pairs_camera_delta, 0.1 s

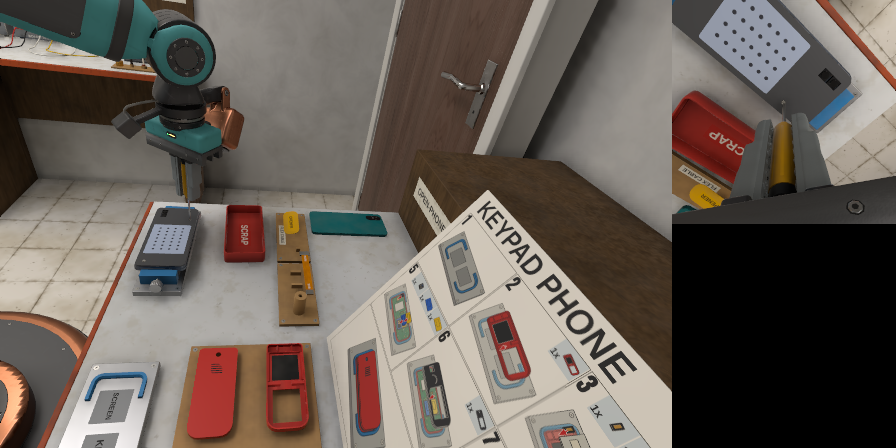R -252 -58 633, -16 80 57, -89 -37 27, 14. Camera 450, 15 -81 -57

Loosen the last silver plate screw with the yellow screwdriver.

position x=-1 y=+4 z=+2 rotation rx=+5.8 ry=-30.3 rz=-22.2 grip=-14
